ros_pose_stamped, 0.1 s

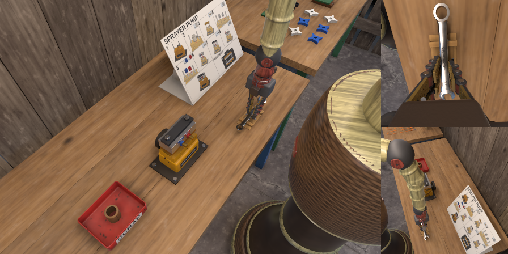R 334 -272 36, 1 0 -100, 93 -36 1, 17. Camera 354 503 902, 18 -58 -80, -96 -29 0
pose: {position: {x: 0.3340, y: -0.2724, z: 0.0357}, orientation: {x: 0.823, y: 0.568, z: 0.003, w: 0.001}}
gripper: {position: 0.0169}

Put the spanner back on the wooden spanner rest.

pose: {position: {x: 0.3330, y: -0.2730, z: 0.0262}, orientation: {x: 0.822, y: 0.569, z: 0.003, w: 0.003}}
gripper: {position: 0.0004}
